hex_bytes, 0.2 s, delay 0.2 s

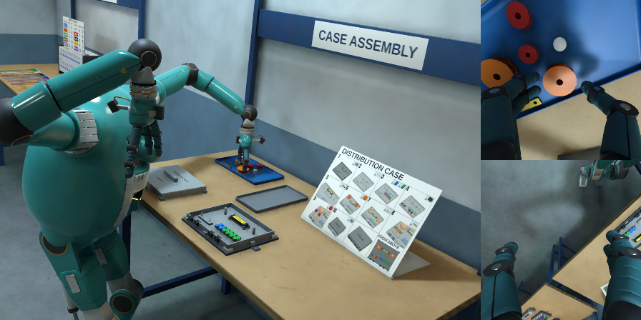R -186 399 1032, 1 100 0, 19 0 98, 126, tips 0 -75 146, 12 74 147, -12 74 147. L 84 742 1963, 0 100 0, 13 0 -99, 60, tips 0 39 146, 12 -38 146, -12 -38 147. Base. Camera 780, 3 34 94, 100 -9 0

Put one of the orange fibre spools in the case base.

8008008008008008000008008008008008008008008008007FE7FD80D800800800851800800800800800800800800800800800800
